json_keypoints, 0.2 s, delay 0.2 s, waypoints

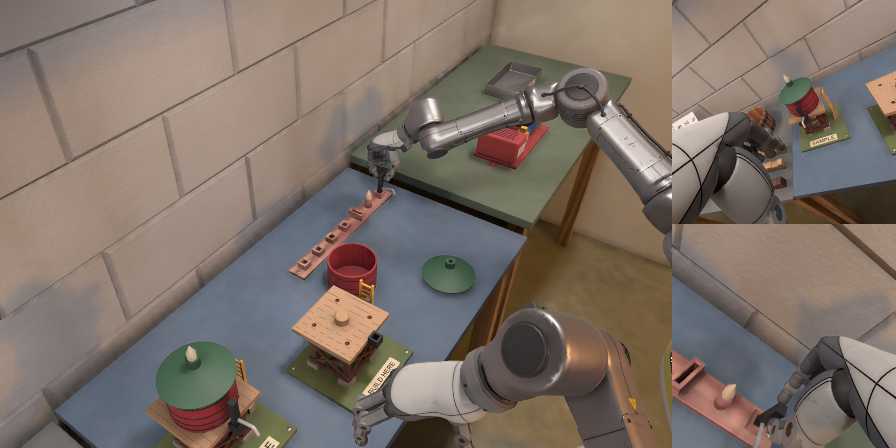R 749 -573 80, 0 0 -100, 93 -36 0, 7, tips 16 34 133, 17 68 134, 7 47 79, -11 43 70. L 556 300 331, 0 0 -100, -100 0 0, 104, tips 9 10 133, 25 -112 135, 6 -113 135, -11 -113 131. Base. Camera 558 683 969, 19 -74 -64, -97 -24 -1
{"right": {"points": [749.3, -573.3, 200.2, 736.3, -568.3, 80.3, 761.5, -578.2, 80.2], "thumb": [15.9, 34.0, 133.1], "index": [17.2, 67.7, 134.4], "middle": [7.0, 46.8, 79.3], "ring": [-10.8, 43.3, 70.3]}, "left": {"points": [556.4, 300.2, 450.5, 494.3, 300.3, 330.7, 618.0, 300.5, 330.4], "thumb": [8.8, 9.9, 133.1], "index": [24.9, -112.4, 134.9], "middle": [6.5, -112.6, 135.3], "ring": [-11.3, -113.2, 131.3]}, "base": [0.0, 0.0, 0.000]}

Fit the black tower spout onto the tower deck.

{"right": {"points": [749.8, -573.7, 194.6, 739.3, -569.6, 74.6, 759.9, -577.6, 74.6], "thumb": [16.7, 37.2, 134.2], "index": [17.3, 62.1, 135.6], "middle": [6.9, 46.9, 80.0], "ring": [-10.8, 43.5, 72.0]}, "left": {"points": [556.1, 300.7, 450.4, 494.1, 300.7, 330.5, 617.8, 300.9, 330.4]}, "base": [-0.4, 0.0, 0.000]}
